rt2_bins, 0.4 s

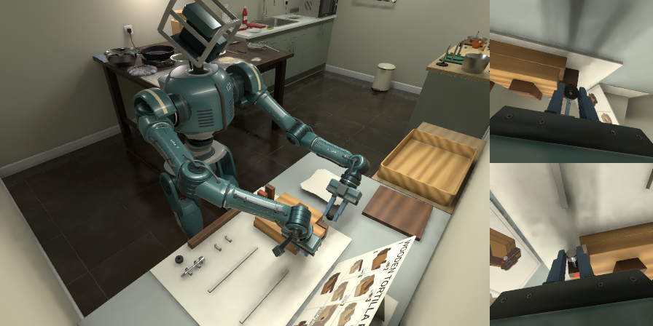R 605 -82 58, -2 33 -94, -100 -5 0, 21. L 600 95 77, 2 -72 -69, 100 2 1, 26. Base. Camera 868 -633 824, -56 59 -59, 72 69 1

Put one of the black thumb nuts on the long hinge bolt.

0 127 134 128 128 128 128 217 128 128 128 128 128 128 255 128 128 128
